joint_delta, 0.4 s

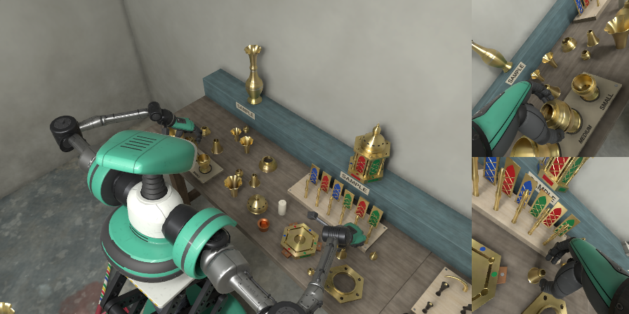R joints 83 107 -82 121 71 -46 31, 436 -460 69, 0 0 -100, 99 -14 0, 38, tips 15 20 124, 24 73 125, 6 74 125, -10 40 66, -21 39 60. L joints 55 96 -45 128 91 -49 2, 444 291 109, 1 1 -100, -85 53 0, 60, tips 15 -7 124, 24 -82 125, 7 -82 125, -10 -42 56, -22 -42 51. Torso joints 189. Base. Camera -245 -652 1208, 49 48 -73, 65 -76 -7

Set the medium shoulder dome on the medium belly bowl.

R500499500500500500500501t500500500i500500500m500499500r500500500l500500500 L490499490501486515503485t501484500i499507499m500507499r500500500l501501501 B500500500
